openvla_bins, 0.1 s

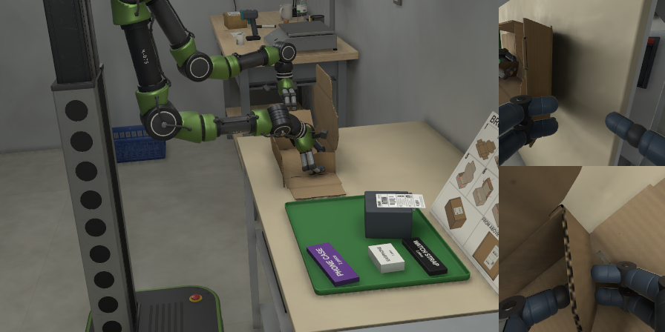R 225 8 1965, 50 80 34, -40 56 -72, 0, tips 0 1 127, 12 17 129, -12 18 127. L 146 -181 2286, 11 92 -37, -5 38 92, 44, tips 0 31 130, 12 -30 131, -12 -29 131. Base. Camera 1589, -5 -92 -38

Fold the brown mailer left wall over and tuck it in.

128 128 128 128 128 128 0 128 128 128 128 128 128 128 128 128 129 131 129 128 128 128 88 128 128 128 128 128 128 128 128 128 128 128 128
